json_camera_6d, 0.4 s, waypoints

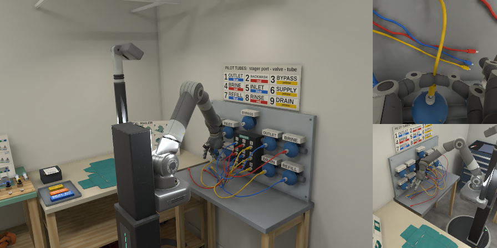R 203 235 1955, 13 91 40, -58 -26 77, 0, tips 0 -12 157, 30 95 176, 0 6 159, -30 95 176. Base. Camera 810, -4 -97 -23
{"arm": {"position": [0.203, 0.235, 1.955], "rotation": [-0.801, 0.337, -0.494, -0.584, -0.259, 0.770], "gripper": 0.000, "thumb": [0.000, -0.012, 0.157], "index": [0.030, 0.095, 0.176], "middle": [0.000, 0.006, 0.159], "ring": [-0.030, 0.095, 0.176]}, "base": [0.000, 0.000, 0.000]}

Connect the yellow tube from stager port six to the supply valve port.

{"arm": {"position": [0.210, 0.233, 1.957], "rotation": [-0.799, 0.335, -0.499, -0.587, -0.257, 0.768], "gripper": 0.000, "thumb": [0.000, -0.001, 0.150], "index": [0.030, 0.095, 0.177], "middle": [0.000, -0.012, 0.147], "ring": [-0.030, 0.095, 0.176]}, "base": [0.000, 0.000, 0.000]}
